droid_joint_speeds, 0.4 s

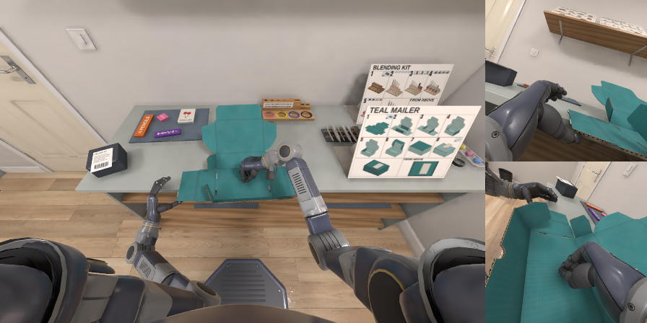R joints 12 26 -28 84 50 -84 -41, 467 -15 16, -13 17 -98, 43 90 10, 0, tips 16 46 122, 22 51 126, 5 44 121, -12 46 118, -27 53 110. L joints 85 -16 -23 78 104 -79 -69, 420 276 18, 77 -62 -18, -58 -54 -62, 88, tips 15 5 124, 21 -98 126, 4 -98 126, -12 -99 122, -28 -99 105. Torso joints 554. Base. Head 0 52. Camera 105 0 608, 61 0 -79, 0 -100 0

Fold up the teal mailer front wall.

[0.00, 0.00, 0.00, 0.00, 0.00, 0.00, 0.01, 1.00, 0.000, 0.000, 0.000, 0.000, 0.000, 0.000, 0.000, 0.000, 0.000, 0.000, 0.000, 0.000, 0.000, 0.000, 0.000, -0.13, -0.23, -0.15, 0.90, -0.48, 0.38, 1.02, 0.08, 0.000, 0.000, 0.000, 0.000, 0.000, 0.000, 0.000, 0.000, 0.000, 0.000, 0.000, 0.000, 0.000, 0.000, 0.000, -0.002, 0.000, 0.000, 0.000, 0.00, 0.00]
